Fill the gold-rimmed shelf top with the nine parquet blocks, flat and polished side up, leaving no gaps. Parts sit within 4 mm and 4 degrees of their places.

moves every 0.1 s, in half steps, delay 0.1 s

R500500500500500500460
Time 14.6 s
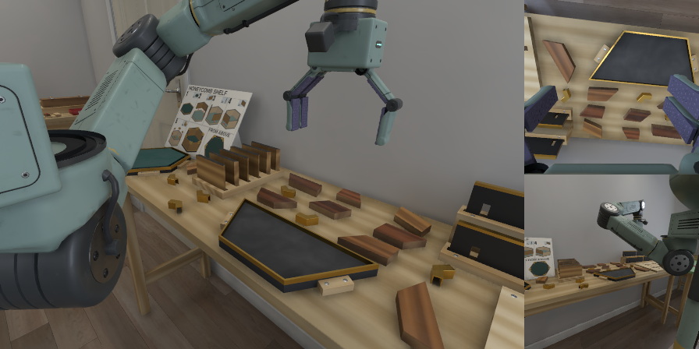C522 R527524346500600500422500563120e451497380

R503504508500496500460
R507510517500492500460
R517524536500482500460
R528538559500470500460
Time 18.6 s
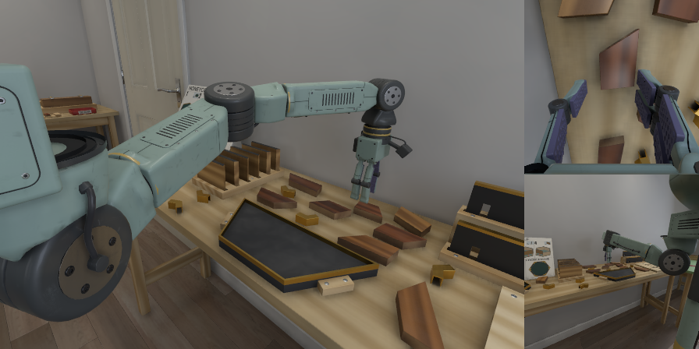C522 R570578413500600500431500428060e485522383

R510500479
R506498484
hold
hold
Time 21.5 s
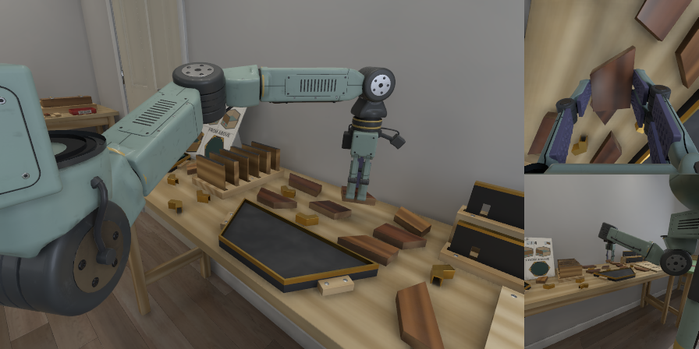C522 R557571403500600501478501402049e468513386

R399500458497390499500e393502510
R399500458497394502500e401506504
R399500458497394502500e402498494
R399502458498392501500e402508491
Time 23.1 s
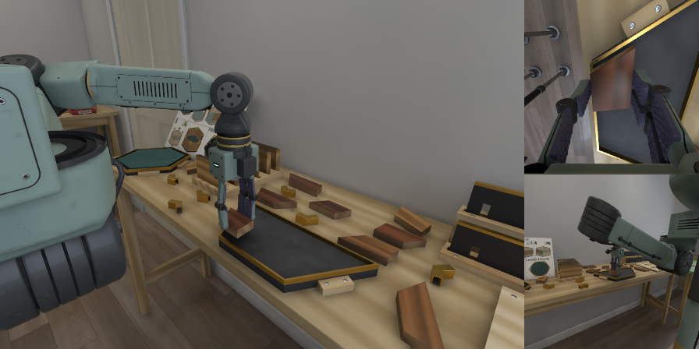C522 R487574373500600500571500571049e397513371

hold
R500504500
R501508502
R503514501
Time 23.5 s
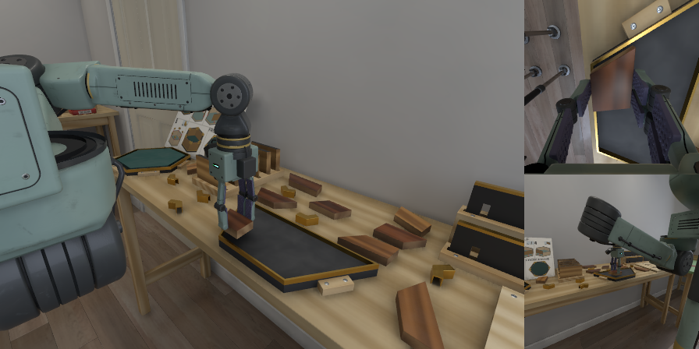C522 R487575373500600500570500571049e397513371

R502518499501498497500
R500520500
R497518499500500500500
R497514499
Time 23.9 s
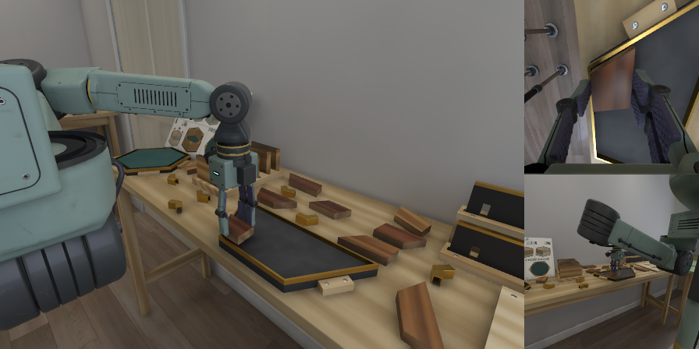C522 R487579374501600500570499572049e397514371

R496510498
R497506499
R497504499
hold
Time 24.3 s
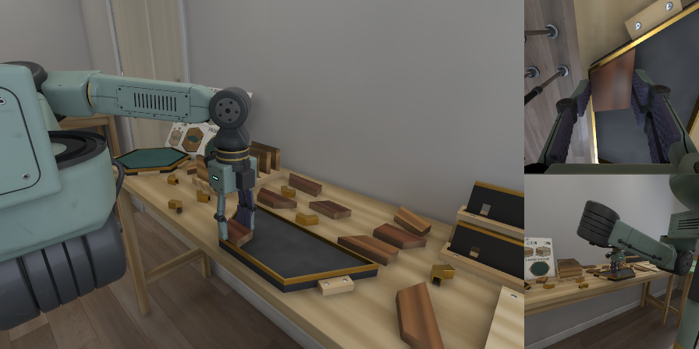C522 R487580373500600500570500571049e396515371

hold
hold
R498502501500500500511
hold
hold
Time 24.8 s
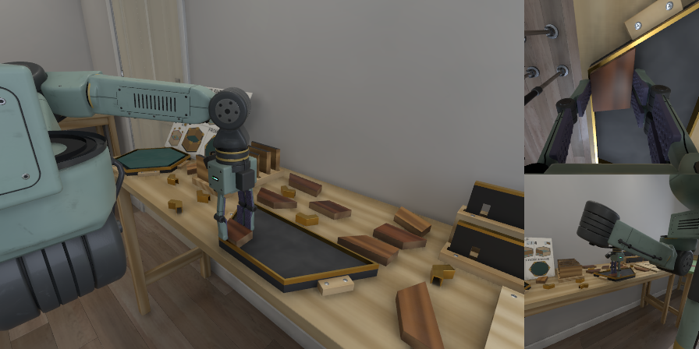C522 R487581373501600500571499571050e396515371

R500500500
hold
hold
R500494500
R500484500
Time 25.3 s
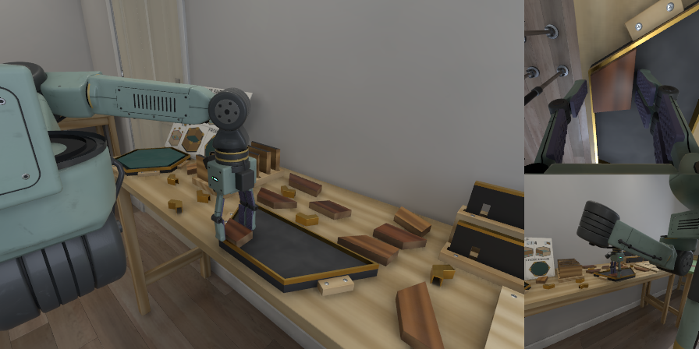C522 R487581373501600500570500571060e396515371

R507474503
R517466510
R536468521
R561480536500502500500
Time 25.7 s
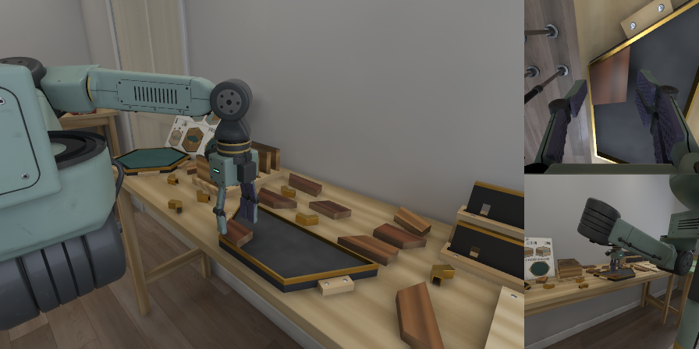C522 R488576374501600500570499571060e397513371

R584492552e584496549
R603498563500504500500e603504556
R615498570500504500500
R619500572500504500500
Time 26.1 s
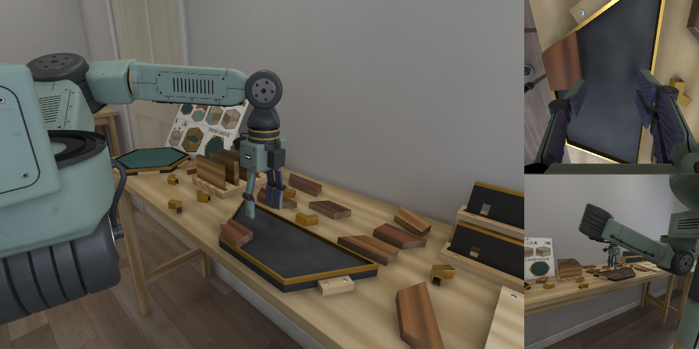C522 R505573384500600500572500570060e414512381

R620502573502504499500
R619508572503504498500
R611514567503504498500
R594518557
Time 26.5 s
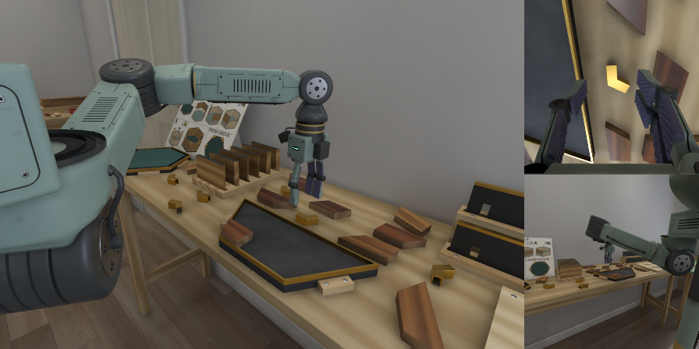C522 R530574399500600499574501568060e440514388

R571518544503502498500
R546516529
R526512516502502499500
R510506508
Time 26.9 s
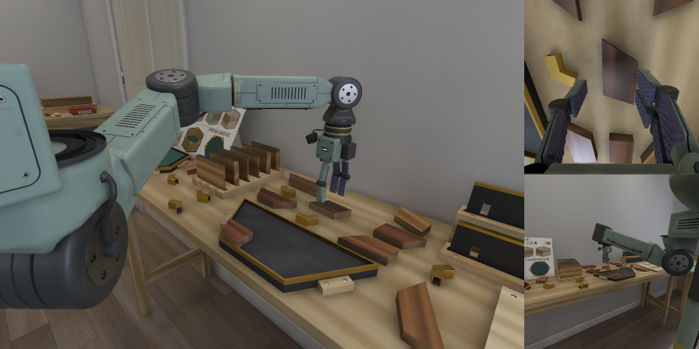C522 R546577409500600499575501566060e457518389

hold
hold
hold
R500512500
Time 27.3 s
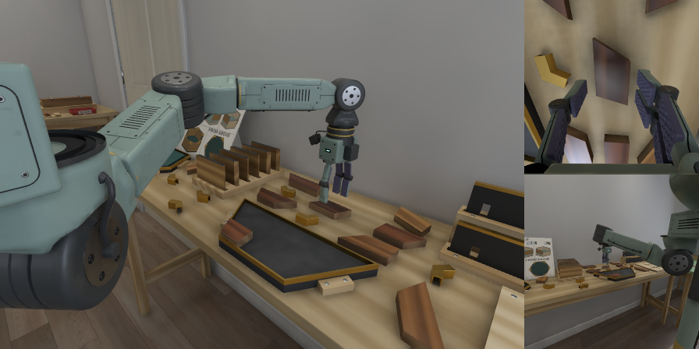C522 R547578410500600500575500566060e459518389

R501524502
R499530503
R501530502502498499500
R500522500
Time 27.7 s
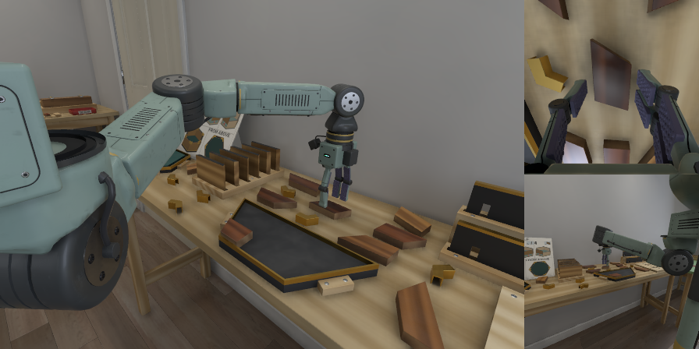C522 R547582410500600500575500566060e459520390

R500514500500500500484
R500506500
hold
hold
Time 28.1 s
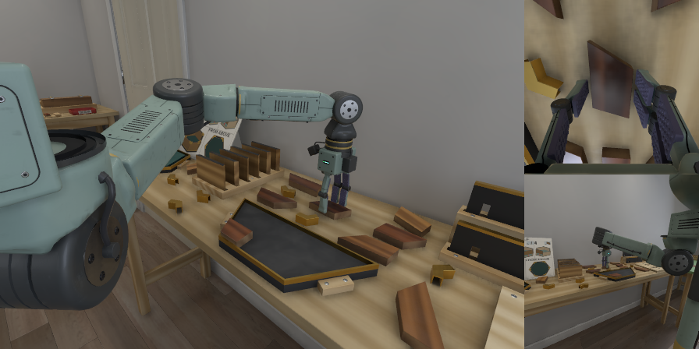C522 R547585410500600500575500566053e459522390

hold
hold
R500498500
R500490500
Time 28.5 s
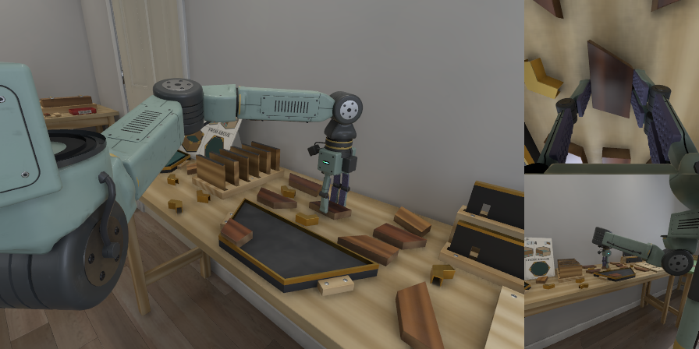C522 R547585410500600500575500566049e459522390

R500478500
R500462500e501490497
R498452497500504500500
R493450490500516500500
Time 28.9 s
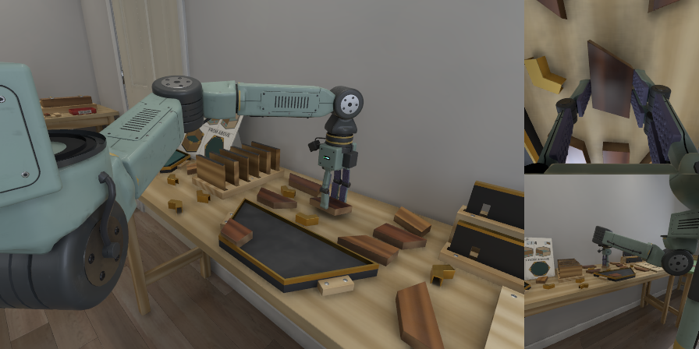C522 R547581410500600500575500566049e459520390

R488456479500530500500
R480470463500552500500
R471486450501572502500
R463496438499590503500
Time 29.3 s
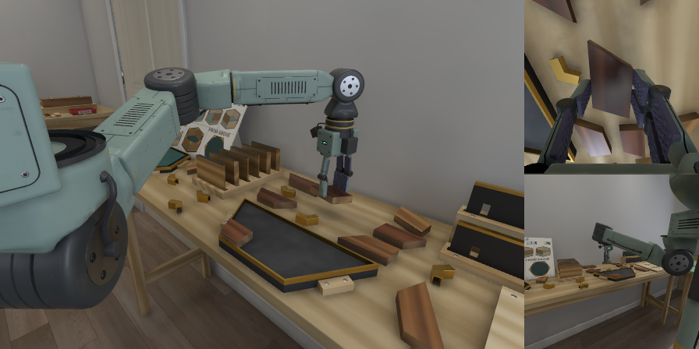C522 R545572406501600500588499548049e455516389

R461500432498600501500
R458502427498606501500
R458500427498604501500
R459500429498604501500e467526505
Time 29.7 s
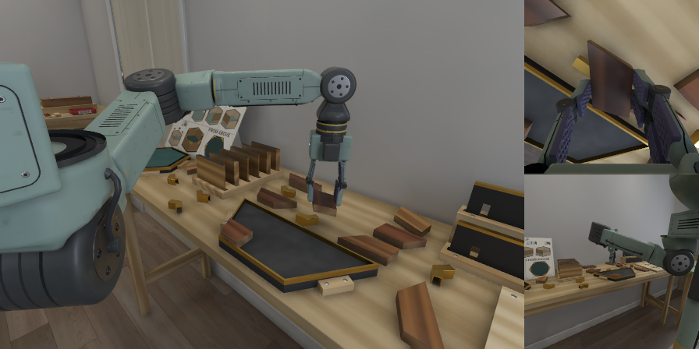C522 R536572392501600501598500480049e446518390

R460500430498604501500
R459502429498606501500
R458500427499606503500
R459500426499606503500
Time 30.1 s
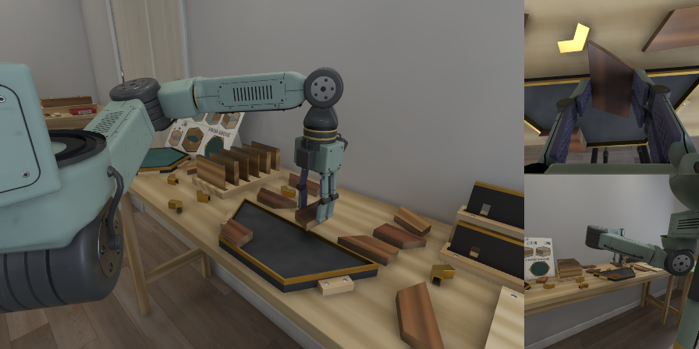C522 R528571377501600501557500418049e439522390

R459502429499602503500e479500497
R458504427498606501500e476500497
R459504429498604501500
R466508439498590501500
